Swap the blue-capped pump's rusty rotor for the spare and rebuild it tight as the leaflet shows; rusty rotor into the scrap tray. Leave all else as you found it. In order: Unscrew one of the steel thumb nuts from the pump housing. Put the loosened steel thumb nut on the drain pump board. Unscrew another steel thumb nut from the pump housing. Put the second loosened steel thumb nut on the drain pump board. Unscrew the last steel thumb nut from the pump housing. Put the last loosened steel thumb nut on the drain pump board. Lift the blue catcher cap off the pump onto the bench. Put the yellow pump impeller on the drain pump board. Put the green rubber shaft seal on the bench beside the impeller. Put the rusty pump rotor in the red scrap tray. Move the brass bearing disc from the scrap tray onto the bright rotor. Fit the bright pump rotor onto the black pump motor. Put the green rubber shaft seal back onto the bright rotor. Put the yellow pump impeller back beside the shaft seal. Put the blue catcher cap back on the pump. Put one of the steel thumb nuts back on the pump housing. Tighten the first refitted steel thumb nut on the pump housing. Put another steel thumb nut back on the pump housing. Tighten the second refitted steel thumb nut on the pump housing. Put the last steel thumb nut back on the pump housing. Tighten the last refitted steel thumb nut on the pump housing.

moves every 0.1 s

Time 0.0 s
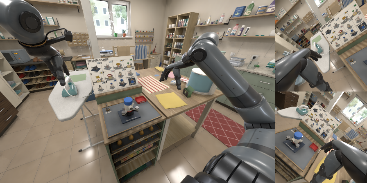C532 R549556362501600500448500586096t517487622i529606624m506607625r482607621e611567295 L425538340500600500552500414096t517513622i529394623m506393625r482393621e399524245 E468531

hold
R500498500 L500498500
R500492500e500492500 L500492500e500492500
R500485500e500484500 L500484500e500484500
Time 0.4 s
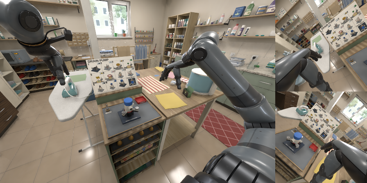C532 R549556362501600500448501586096t517487622i529606624m506607625r482607621e611568295 L425538340500600500552500414096t517513622i529394623m506393625r482393621e399524245 E468531

R500478499e500479500 L500478499e500479500
R500474499e499476501 L500474499e501477500
R500474499e500476501 L500474500e501477500
R500478500e500478500 L500478500e500478500
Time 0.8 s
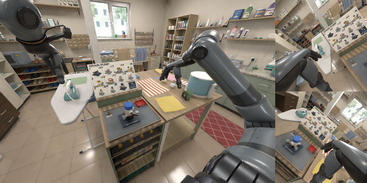C532 R549555362501600500448501586096t517487622i529606624m506607625r482607621e611567295 L425536340500600500552500414096t517513622i529394623m506393625r482393621e399524246 E468531

R500479500e500479500 L500480500e500479500
R500479500e500479500 L500479500e500479500
R500479500e500479500 L500479500e500479500
R500478500e500478500 L500478499e500478500
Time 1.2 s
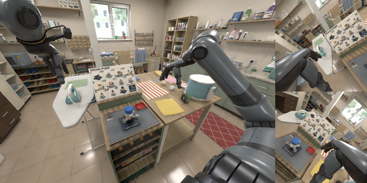C532 R549555362501600500448501586096t517487622i529606624m506607625r482607621e611567295 L425536340500600500552500414096t517513622i529394623m506393625r482393621e399524245 E468531

R500479500e500479500 L500479499e500479500
R500483500e500482499 L500482500e499481500
R500490500e501488498 L500490500e498486500
hold
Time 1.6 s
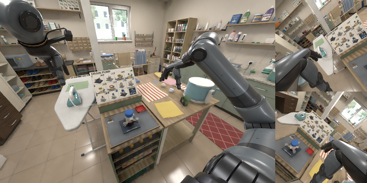C532 R549556362501600500448500586096t517487622i529606623m506607625r482607621e611567295 L425538340500600500551500414096t517513622i529394623m506393625r482393621e399524245 E468531

hold
hold
hold
hold
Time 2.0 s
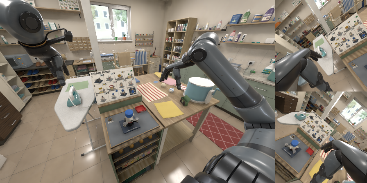C532 R549556362501600500448501586096t517487622i529606623m506607625r482607621e611567295 L425538340500600500552500414096t517513622i529394623m506393625r482393621e399524245 E468531

B502500496
B507500484
L500500501 B515500466
R501501502 L501501504 B523499449
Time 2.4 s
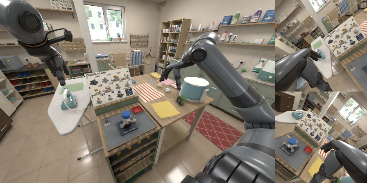C532 R549556362501600500448500586096t517487622i529606623m506607625r482607621e610567297 L425538340500600501552501414096t517513622i529394623m506393625r482393621e399524243 E468531

B527498439
B529498437
R502501501 L502500501 B527499444
B522499455
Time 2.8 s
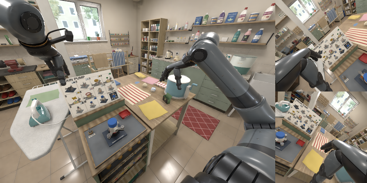C532 R549557362501600499448501586096t517487622i529606623m506607625r482607621e610567294 L426538340500600500551500414096t517513622i529394623m506393625r482393621e399523242 E468531

B514499469
R499497496 L499498495 B506500486
R498498497 L499498496
hold
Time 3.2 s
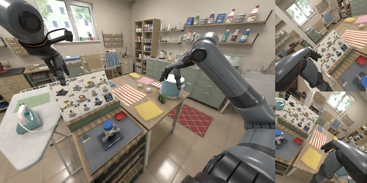C532 R549556362501600500448501586096t517487622i529606623m506607625r482607621e611567295 L425538340500600500552500414096t517513622i529394623m506393625r482393621e399524245 E468531

hold
hold
hold
hold
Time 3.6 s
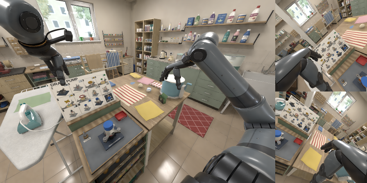C532 R549556362501600500448501586096t517487622i529606623m506607625r482607621e611567295 L425538340500600500552500414096t517513622i529394623m506393625r482393621e399524245 E468531

hold
hold
hold
E502501
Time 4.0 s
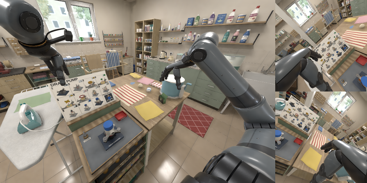C532 R549556362501600500448501586096t517487622i529606623m506607625r482607621e611567295 L425538340500600500551500414096t517513622i529394623m506393625r482393621e399524245 E468531

E519511
E548527
E576543
E589550
